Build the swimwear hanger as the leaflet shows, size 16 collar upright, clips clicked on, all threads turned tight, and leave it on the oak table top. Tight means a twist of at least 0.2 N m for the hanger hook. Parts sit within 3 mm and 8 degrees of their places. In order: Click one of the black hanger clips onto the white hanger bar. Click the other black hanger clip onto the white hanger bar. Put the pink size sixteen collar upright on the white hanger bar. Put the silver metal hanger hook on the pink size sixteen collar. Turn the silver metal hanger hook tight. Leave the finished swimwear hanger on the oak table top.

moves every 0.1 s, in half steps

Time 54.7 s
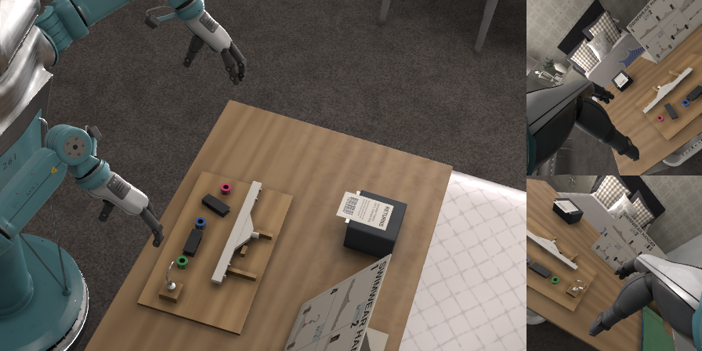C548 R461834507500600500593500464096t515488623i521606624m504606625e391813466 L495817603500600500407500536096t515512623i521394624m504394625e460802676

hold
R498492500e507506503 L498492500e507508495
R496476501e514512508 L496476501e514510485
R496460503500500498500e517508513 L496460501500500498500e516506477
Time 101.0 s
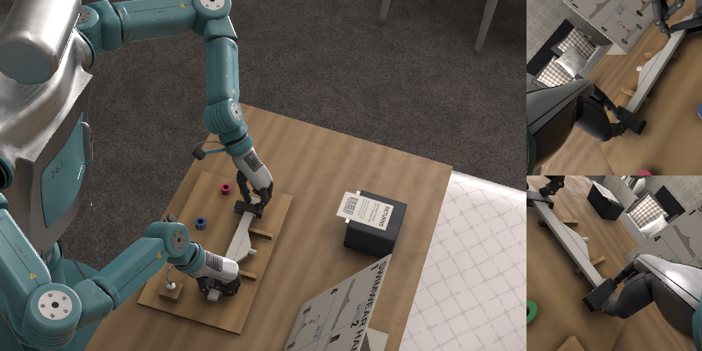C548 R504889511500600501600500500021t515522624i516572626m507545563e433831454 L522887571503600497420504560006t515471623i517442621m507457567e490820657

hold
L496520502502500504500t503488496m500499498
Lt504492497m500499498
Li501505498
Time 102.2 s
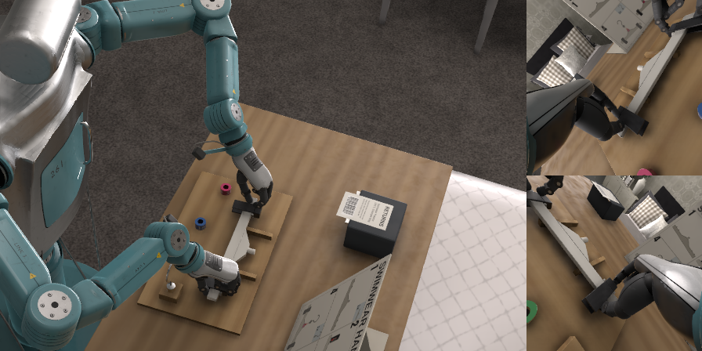C548 R504889511501600501600499500021t515521624i516571626m507545563e433831453 L521887571502600498420503560002t514468622i517445621m507456566e490820657

Lm500500502
L498512502t501509502i498485504m500500502
L498504502t501516503i498477505m500501503
L500490500t500519502i498473504m500501504
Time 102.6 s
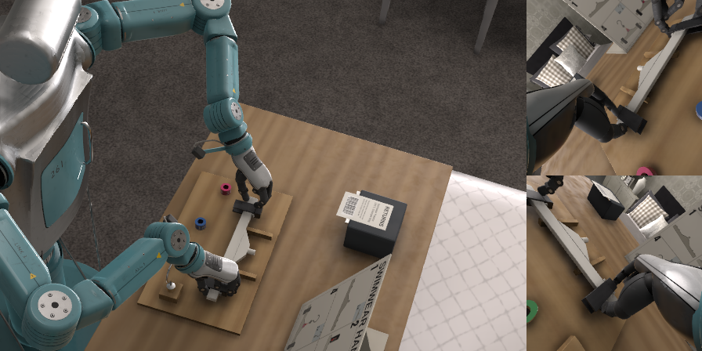C548 R504890511500600501600500500022t516521624i516570626m507545563e433832453 L521887572502600498420503560014t515477624i517439623m507457569e490819657

L502480498t500514501i498476503
L502480498t500508500i499485500m499499504
L500488500i500496500
Rt502518496
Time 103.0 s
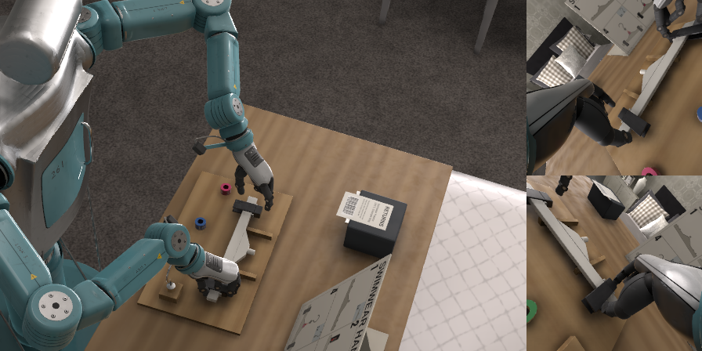C548 R504890511500600501600500500021t515521624i516570626m507545563e433832453 L521883571501600499420502560040t515490625i515414625m506457574e490818657

L500500500i500502500
Li500501500
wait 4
L502508500502500502500t500499500i500502500
L506516499502500504500t500495500i500506500m501500498
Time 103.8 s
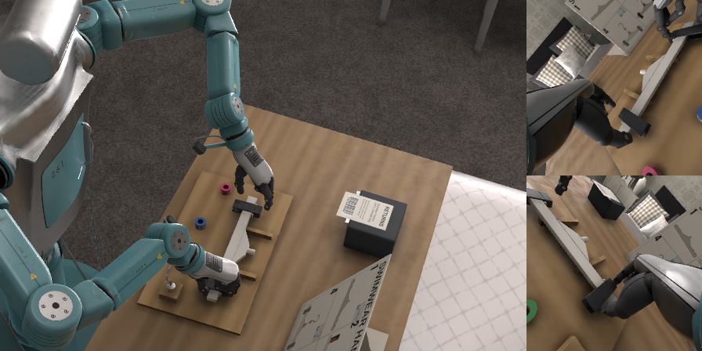C548 R504890511500600501600500501021t516521624i516570626m507545563e433832453 L521884571501600499420501560040t515491625i515416625m506456575e490817657

L506524499503500506500t500499500i500502500m501500500
L504528500i500499500
L502524502500498502500m500500501
L500518502
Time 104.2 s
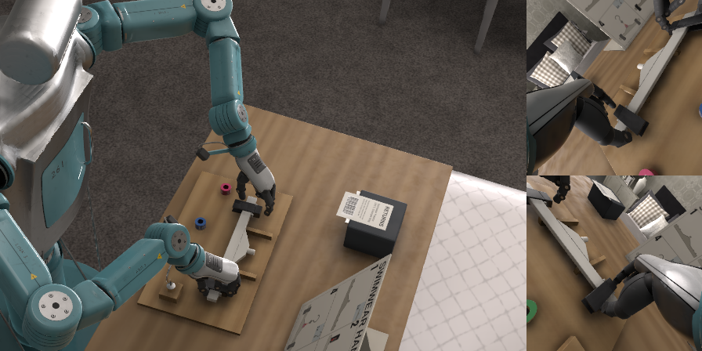C548 R504890511500600501600500501021t516521624i516570626m507545563e433832453 L522889571498600500420498560038t515490625i515417625m507456574e491820656

hold
hold
hold
Lt500495500i500505500
L502500500500502500500
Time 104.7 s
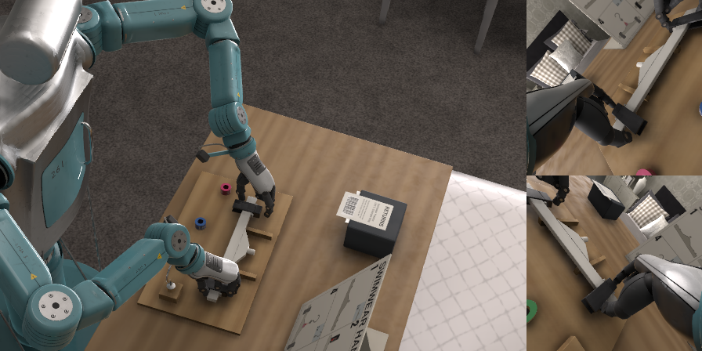C548 R504890511500600501600500501021t516521624i516570626m507545563e433832453 L522890572498600500420498560038t515490625i515417625m506456574e491820656

Rt503518496 Li500505500
L500500500500500500500t500496500i500505500
Li500505500
Lt500496500i500505500
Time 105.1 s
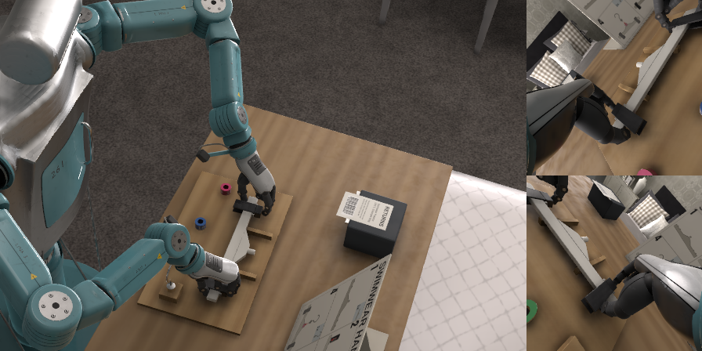C548 R504890511500600501600500501022t516521624i516570626m507545563e433832453 L522890572498600500420498560028t515484625i515425625m506456574e491820656

Lt500496500i500505500
Lt500499500i500502500
Lt500494499i501507499m500500499
Lt501484497i502516496m500500497
Lt501475494i503525493
